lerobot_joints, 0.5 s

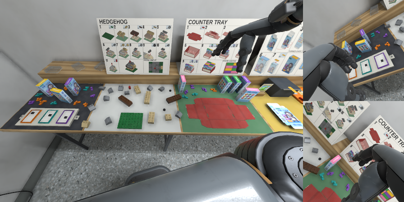R joints 94 135 -73 119 -68 70 -173, 400 -377 306, 0 0 -100, 100 1 0, 96, tips 17 -13 122, 29 106 123, 6 107 125, -18 107 121. L joints -22 66 63 134 89 -99 19, 362 451 263, 0 -2 -100, -100 1 0, 50, tips 17 -14 124, 27 -80 125, 6 -80 124, -13 -40 67. Torso joints 529. Head -14 51. Camera 124 -19 498, 61 -15 -77, -24 -97 0
{"right_j1.pos": 93.8, "right_j2.pos": 135.1, "right_j3.pos": -73.3, "right_j4.pos": 119.0, "right_j5.pos": -68.0, "right_j6.pos": 70.3, "right_j7.pos": -172.7, "right_grip.pos": 100, "right_thumb_x.pos": 16.9, "right_thumb_y.pos": -12.7, "right_thumb_z.pos": 121.9, "right_index_x.pos": 29.1, "right_index_y.pos": 106.0, "right_index_z.pos": 123.5, "right_middle_x.pos": 5.6, "right_middle_y.pos": 107.0, "right_middle_z.pos": 124.6, "right_ring_x.pos": -18.0, "right_ring_y.pos": 106.8, "right_ring_z.pos": 121.1, "left_j1.pos": -21.9, "left_j2.pos": 65.8, "left_j3.pos": 63.2, "left_j4.pos": 134.3, "left_j5.pos": 88.6, "left_j6.pos": -98.6, "left_j7.pos": 18.9, "left_grip.pos": 52, "left_thumb_x.pos": 17.0, "left_thumb_y.pos": -13.6, "left_thumb_z.pos": 123.9, "left_index_x.pos": 26.5, "left_index_y.pos": -79.5, "left_index_z.pos": 124.7, "left_middle_x.pos": 5.6, "left_middle_y.pos": -79.9, "left_middle_z.pos": 124.4, "left_ring_x.pos": -13.1, "left_ring_y.pos": -40.2, "left_ring_z.pos": 67.3, "t1.pos": 528.7, "pan.pos": -14.1, "tilt.pos": 50.7}

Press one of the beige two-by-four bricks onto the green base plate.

{"right_j1.pos": 93.8, "right_j2.pos": 135.0, "right_j3.pos": -73.3, "right_j4.pos": 118.9, "right_j5.pos": -68.0, "right_j6.pos": 70.4, "right_j7.pos": -172.7, "right_grip.pos": 100, "right_thumb_x.pos": 16.8, "right_thumb_y.pos": -12.7, "right_thumb_z.pos": 121.9, "right_index_x.pos": 29.1, "right_index_y.pos": 105.9, "right_index_z.pos": 123.5, "right_middle_x.pos": 5.6, "right_middle_y.pos": 107.0, "right_middle_z.pos": 124.6, "right_ring_x.pos": -18.0, "right_ring_y.pos": 106.8, "right_ring_z.pos": 121.1, "left_j1.pos": -10.1, "left_j2.pos": 61.3, "left_j3.pos": 49.3, "left_j4.pos": 126.7, "left_j5.pos": 88.5, "left_j6.pos": -95.3, "left_j7.pos": 12.9, "left_grip.pos": 51, "left_thumb_x.pos": 17.1, "left_thumb_y.pos": -13.3, "left_thumb_z.pos": 123.9, "left_index_x.pos": 26.5, "left_index_y.pos": -79.8, "left_index_z.pos": 124.8, "left_middle_x.pos": 5.6, "left_middle_y.pos": -79.7, "left_middle_z.pos": 124.6, "left_ring_x.pos": -13.1, "left_ring_y.pos": -40.9, "left_ring_z.pos": 66.8, "t1.pos": 528.0, "pan.pos": -14.1, "tilt.pos": 50.7}
